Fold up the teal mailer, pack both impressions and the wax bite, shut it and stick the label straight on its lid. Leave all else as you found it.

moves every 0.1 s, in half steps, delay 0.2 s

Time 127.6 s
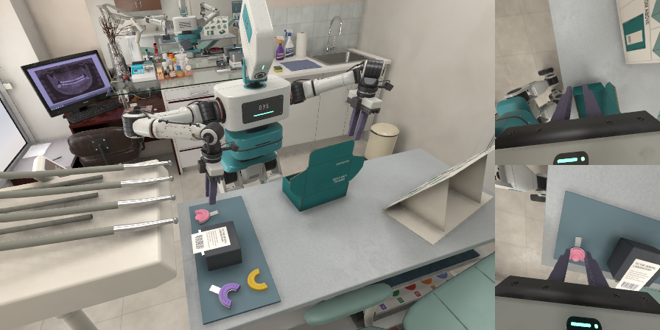C535 R456667430486599494537500407037e395602461 L599636481493600499532501405026e627594549

hold
R502530499500498500500
R502560499
R502574499500496500500
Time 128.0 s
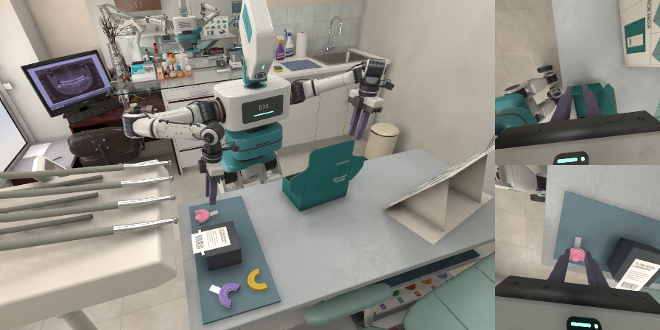C535 R456667430485599494537500407037e395601461 L600636481491600498537501407026e627594550

R502570501
R501552502
R500534500
R500516500
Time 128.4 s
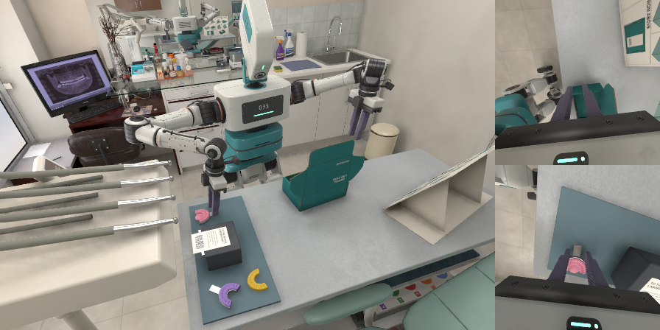C535 R456682430485599494539500408037e396606459 L600636481491600498536501407026e627594550

hold
R500504500500500500478
hold
hold
hold
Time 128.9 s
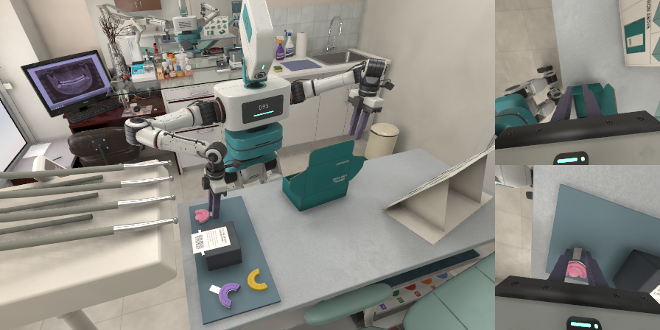C535 R456685430485599494539500408036e396607459 L600636481491600498536501407026e627594550

hold
hold
R501488498e499490502
R501458498e497484505
R500448500e499484504
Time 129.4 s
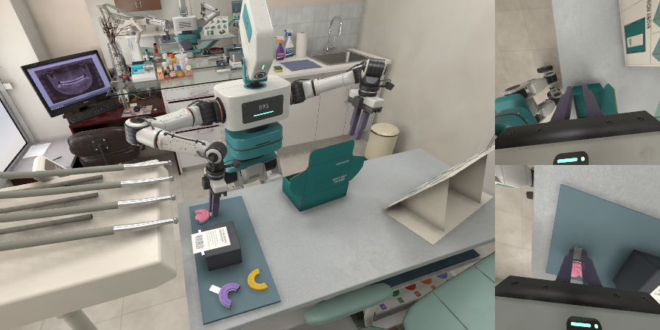C535 R456685431485599494539500408019e396607459 L600636481491600498536501407026e627594550

R498470501e499492502
Re499494502
hold
hold
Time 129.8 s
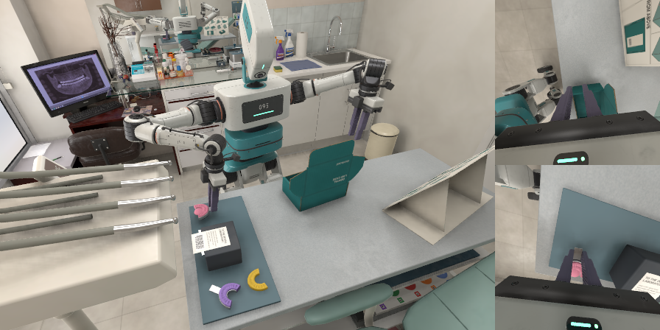C535 R456677430485599493539500408019e395604460 L600636481491600498536501407026e627594550

hold
R502454499500492500500
R507412502500484500500
R534412512500472500500
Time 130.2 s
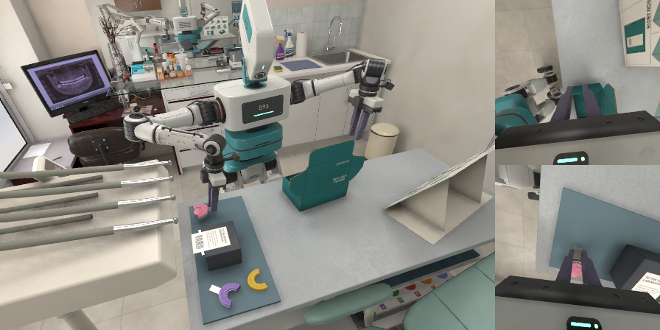C535 R456677430485599494539500408019e395604460 L600636481491600498536501407026e627594550

R563440520501462502500
R588470526501458502500
R601490531502458499500e573460464
R604500534501458498500e580466466
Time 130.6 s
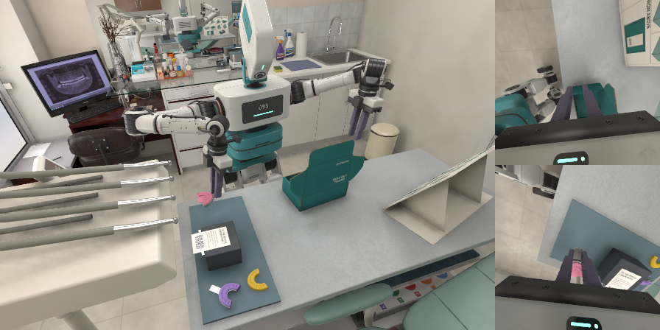C535 R461662432487599491553499415019e400598458 L600636481492600498536501407026e627594550

R604500532499458498500e584468472
R606502534501458498500
R606500534501458498500
R606500532499458498500
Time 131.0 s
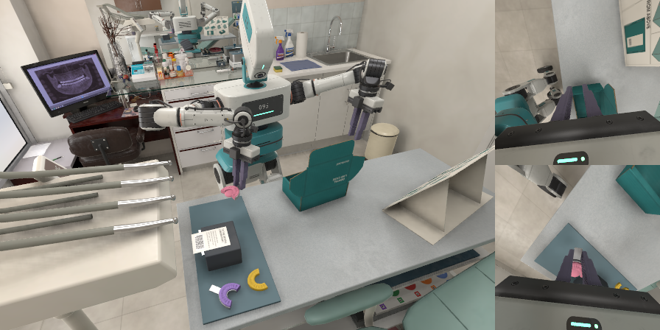C535 R483659439489599488577500436019e417590451 L600636481492600498536501407026e627594550

R606500532499458498500e594488489
R604500534500456500500e594490496
R604500534500456500500e593494500
R606500534499458498500e590500503
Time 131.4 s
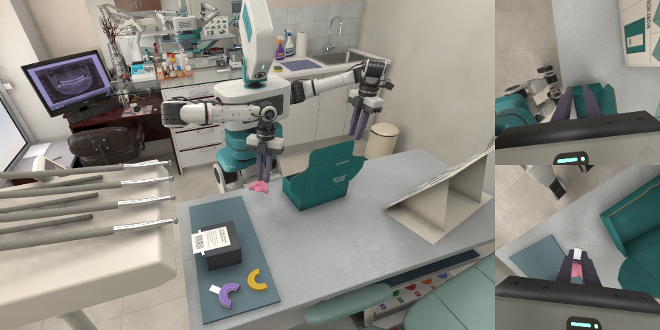C535 R509659447494599485595500468019e438587447 L600636481492600498536501407026e627594550

R606500534499458498500e589504509
R604500534499458498500e588508514
R604500532499458498500e586510519
R604500532499458498500e585512525
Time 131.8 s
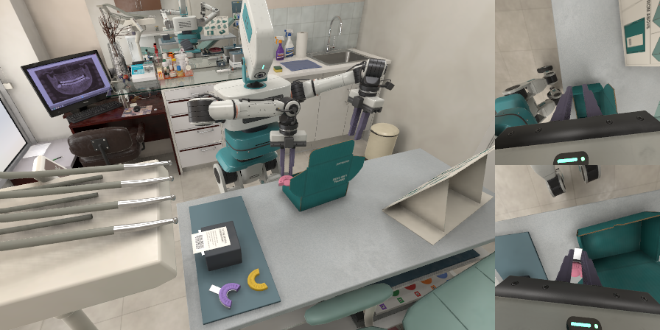C535 R532660454499599484600501500019e460586448 L600636481492600498536501407026e627594550

R604500534499460498500e585516531
R604506532499474498500e584518538
R597518530499488498500e584522542
R565552520499496498500e559534526
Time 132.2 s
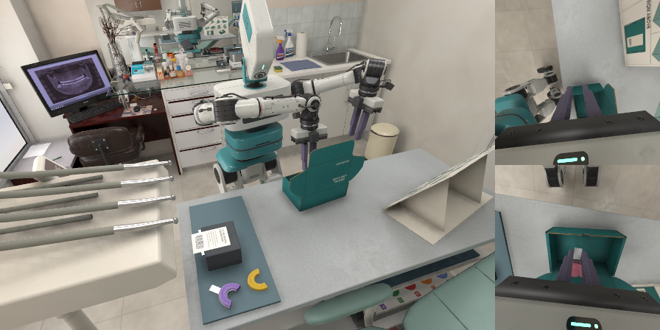C535 R552660461503599485596501528019e479589453 L600636481492600498536501407026e627594550

R533586508e531544506
R515602488e515550494
R511598479499500498500e510552491
R506568484e505534495
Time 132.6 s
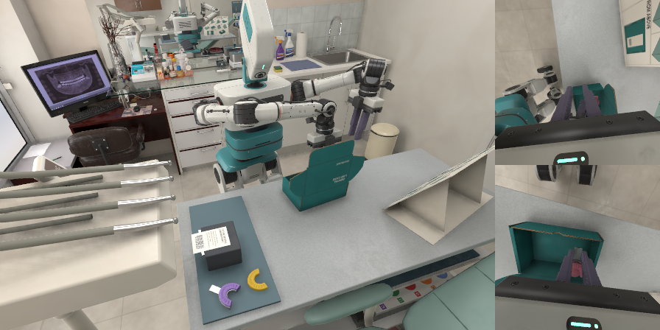C535 R569671467505599486593501537019e493596459 L600636481492600498536501407026e627594550

R500534494e503520497
R499510498e499506498
hold
R500500500
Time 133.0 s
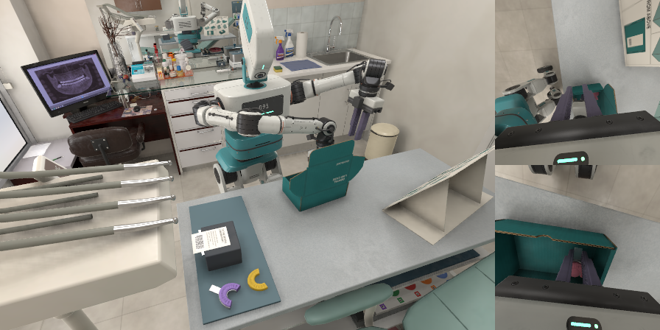C535 R571686464506599485593500537019e495605458 L600636481491600498536501407026e627594550

hold
R500500500500500500512 L504500501500494500511
L527492507501474504500
R500496500 L549484514500452508500
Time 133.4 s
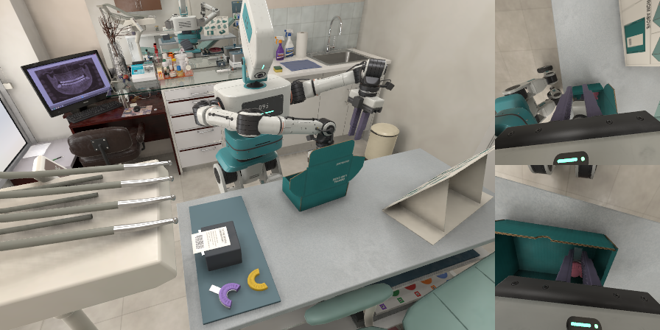C535 R571686464506599485593500537019e495605458 L600636481491600498537501407026e627594550

R499472502 L559480520500442508500
R499442504 L561480519500442508500
R499416502 L560480517498442509500e504498540
R496404501 L562480517498440509500e504500538
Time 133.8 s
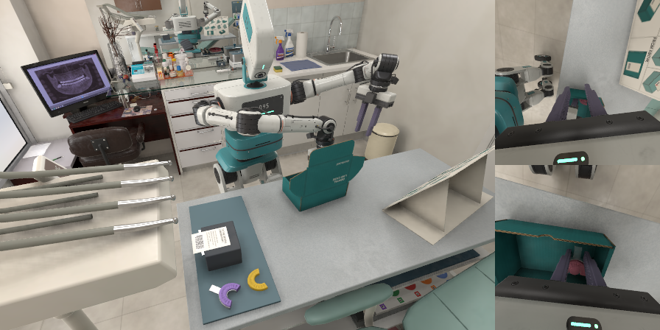C535 R571682464506599485593500537031e495603458 L610633484487599495567505425037e628595555

R485406504 L562480517498440507500
R468416502e468452496 L562480515496442507500
R438442492e442458478 L562480515495442505500
R412466482501500502495e420470463 L562480517495442505500
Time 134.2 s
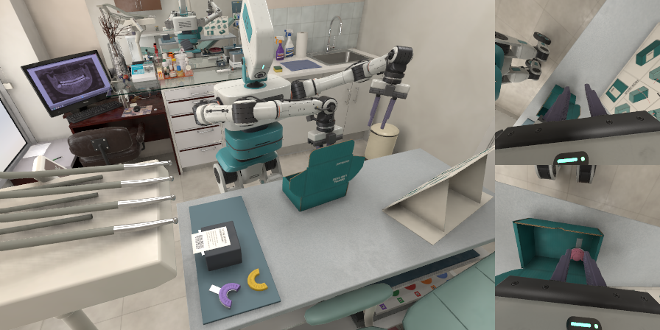C535 R569664465506599485593500537031e492594459 L622629487485598488590508457037e630596563

R401480477e409482460 L562480515493442506500
R400482475e403486464 L564480514493442504500
R400480475e401490470 L566480516492440502500
R398480475e401492477 L566480516492440502500
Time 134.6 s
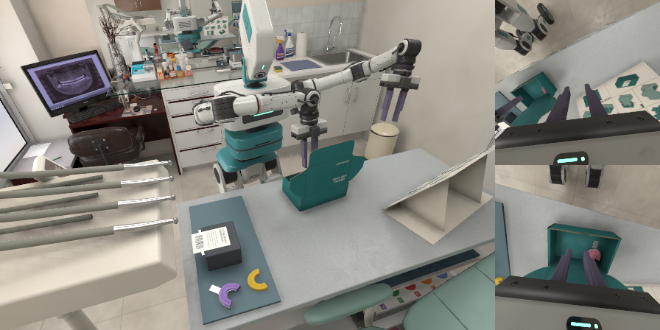C535 R552655462506599485593500537030e476587452 L636624491487596477599513499037e630597569

R398482475e400496483 L566480516492442502500
R400482475e400500489 L567480517490442501500
R400484475e398504496 L567480517492442500500
R398482475e397508502 L569480517491442498500
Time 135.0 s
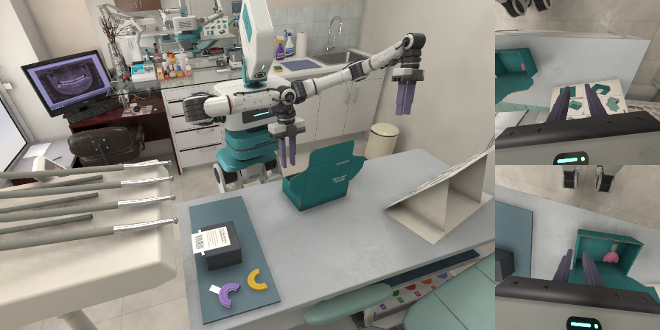C535 R528650456506599485593500537026e454585447 L652619495499594467587517546037e630598574

R400480475e399512508 L569480517491440496500
R400482475e400516514 L570480521491440496500
R400482475e402518522 L570480521493442496500
R400480475 L570480521493442496500
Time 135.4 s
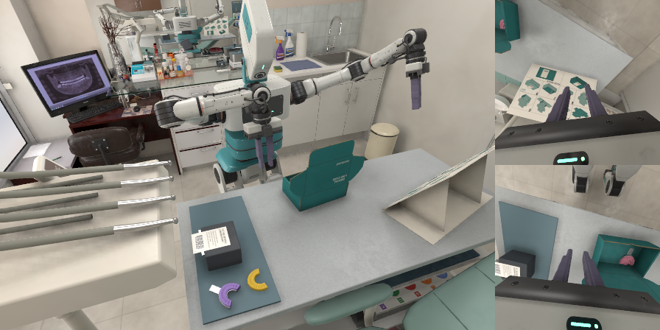C535 R509646451506599485593500537026e431587448 L665616498513592464563520575037e630598577

R400480475 L568478521492440494500
R400480475 L568478523494440493500
R400482475 L568480523496442491500
R400482475 L564482522496446491500
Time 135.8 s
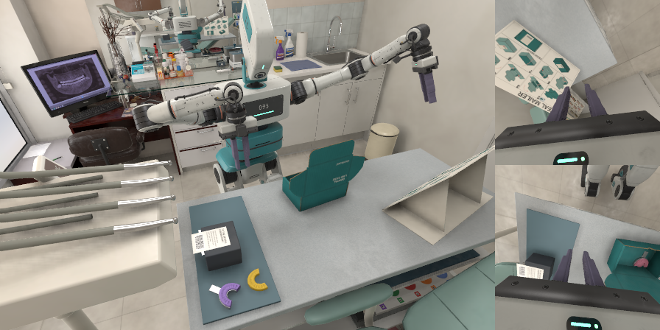C535 R487642445506599485593500537026e410592453 L681611503531589468525525594037e629596576

R400480475e434532547 L539488514497466495500
R408480475e443528544 L514496507499488498500
R443488486
hold
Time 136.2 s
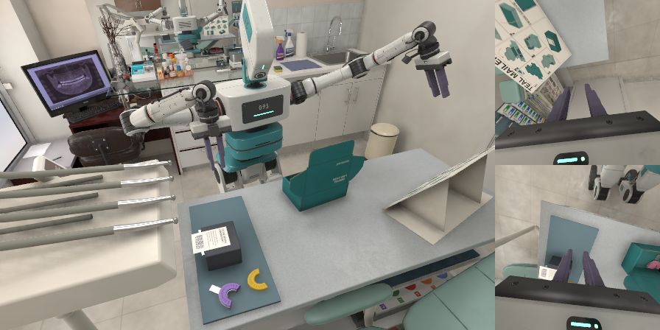C535 R465637440506599485593500537026e393600463 L693607507545587479491528596037e629593572

R499500498
hold
hold
B499500496
